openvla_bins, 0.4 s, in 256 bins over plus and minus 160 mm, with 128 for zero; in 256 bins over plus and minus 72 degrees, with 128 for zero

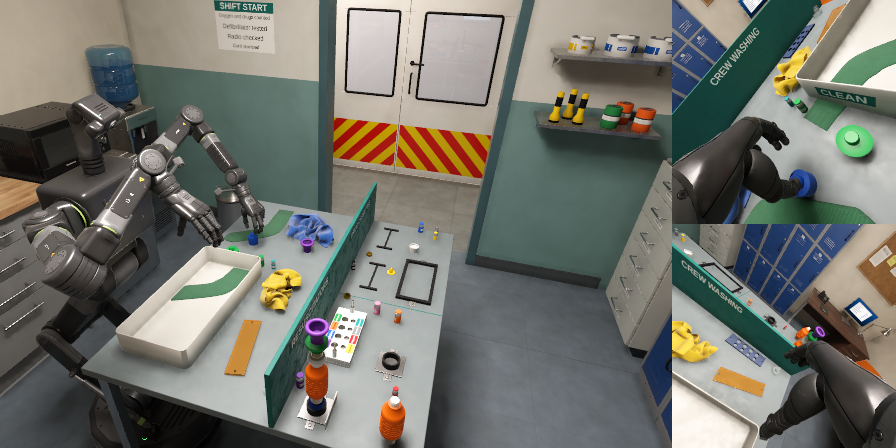R -368 31 1155, -2 87 50, 97 14 -20, 96, tips 15 -12 123, 21 106 124, 4 106 125, -13 107 122, -28 104 102. L -350 19 1779, -3 87 50, -72 -36 59, 52, tips 15 -13 124, 24 -80 125, 6 -81 125, -10 -41 66, -22 -39 60. Base. Camera 1009, 3 -86 -50

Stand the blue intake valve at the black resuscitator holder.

128 128 128 128 128 128 255 128 128 128 128 128 128 128 128 128 128 128 128 128 128 128 124 145 154 128 128 128 139 128 128 128 128 128 128 128 128 128 128 128 128 128 128 128 128 128 128
